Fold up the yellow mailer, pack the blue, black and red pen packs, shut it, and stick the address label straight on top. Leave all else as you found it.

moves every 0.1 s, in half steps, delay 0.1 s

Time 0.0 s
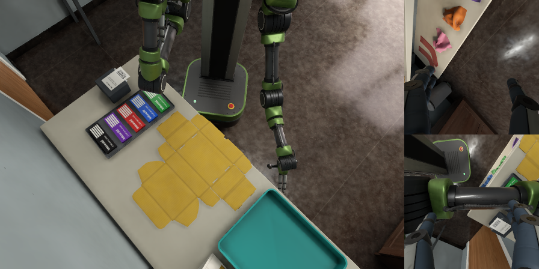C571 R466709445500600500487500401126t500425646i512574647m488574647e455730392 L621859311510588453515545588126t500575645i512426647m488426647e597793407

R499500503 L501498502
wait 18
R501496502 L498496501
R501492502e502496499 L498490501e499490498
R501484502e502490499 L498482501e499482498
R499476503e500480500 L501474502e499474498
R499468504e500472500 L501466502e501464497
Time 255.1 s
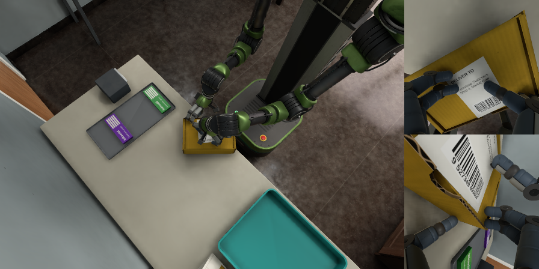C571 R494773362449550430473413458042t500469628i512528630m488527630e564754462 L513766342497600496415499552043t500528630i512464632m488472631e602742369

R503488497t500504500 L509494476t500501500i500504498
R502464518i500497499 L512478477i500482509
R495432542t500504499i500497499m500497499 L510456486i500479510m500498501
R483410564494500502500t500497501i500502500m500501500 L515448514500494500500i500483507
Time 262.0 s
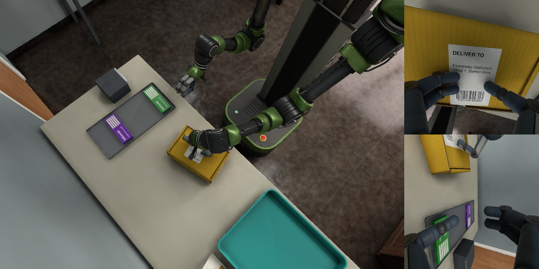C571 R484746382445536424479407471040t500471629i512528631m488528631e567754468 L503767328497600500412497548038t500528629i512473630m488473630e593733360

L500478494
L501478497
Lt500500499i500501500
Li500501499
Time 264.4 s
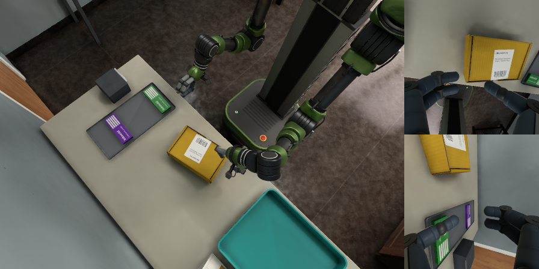C571 R484746382445536424479407471040t500471629i512528631m488528631e567754468 L532742309478597510419476553040t500529629i512472631m488472631e608737349

hold
hold
hold
hold
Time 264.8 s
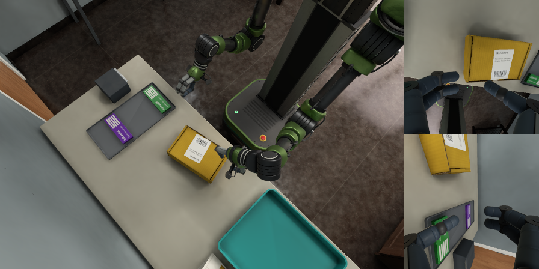C571 R484746382445536424479407471040t500471629i512528631m488528631e567754468 L532742309478597510419476553040t500529629i512472631m488472631e608737349

done
